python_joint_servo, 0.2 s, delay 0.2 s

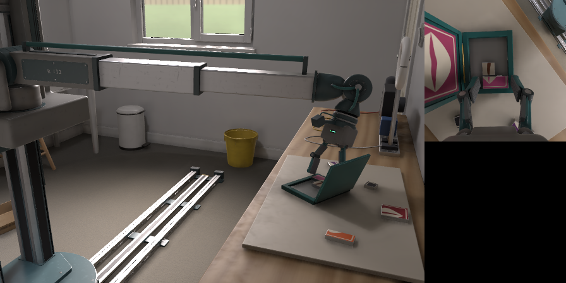R joints -8 89 272 278 -18 -104 129, 999 60 39, -23 -34 -91, -83 56 0, 62. Torso joints 582. Base. Camera 1078 -902 440, -35 88 -32, 93 37 0
arm.servo_j([-0.135, 1.546, 0.272, 0.278, -0.317, -1.820, 2.260])
arm.gripper.move(0.062)
torso.move(0.582)
base.move(0.000, 0.000, 0.000)

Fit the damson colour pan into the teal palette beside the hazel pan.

arm.servo_j([-0.139, 1.559, 0.270, 0.275, -0.314, -1.811, 2.224])
arm.gripper.move(0.059)
